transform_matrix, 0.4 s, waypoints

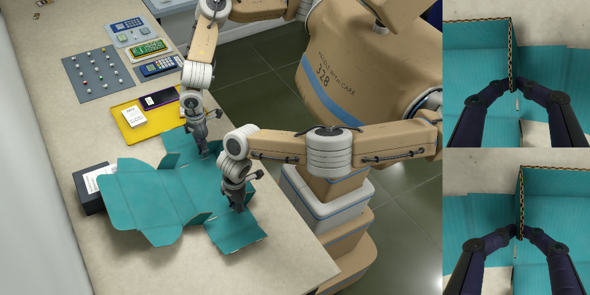R 432 -170 46, -8 9 -99, 1 100 9, 0, tips 0 -5 145, 0 8 145. L 433 52 45, -8 -9 -99, 0 100 -9, 0, tips 0 5 145, 0 -7 146. Base. Camera 747 568 1053, -29 -56 -78, -90 44 2
right matrix: -0.997 0.012 -0.076 0.432 0.005 0.996 0.088 -0.170 0.076 0.088 -0.993 0.046; gripper: 0.000; thumb: 0.000 -0.005 0.145; index: 0.000 0.008 0.145
left matrix: -0.997 -0.003 -0.081 0.433 0.005 0.996 -0.089 0.052 0.081 -0.089 -0.993 0.045; gripper: 0.000; thumb: 0.000 0.005 0.145; index: 0.000 -0.007 0.146
base: 0.000 0.000 0.000

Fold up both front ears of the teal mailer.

right matrix: -0.995 0.014 -0.097 0.445 0.005 0.996 0.091 -0.170 0.098 0.090 -0.991 0.023; thumb: 0.000 0.016 0.132; index: 0.000 -0.023 0.126
left matrix: -0.995 -0.004 -0.100 0.448 0.005 0.996 -0.087 0.051 0.100 -0.087 -0.991 0.024; thumb: 0.000 -0.015 0.132; index: 0.000 0.024 0.125
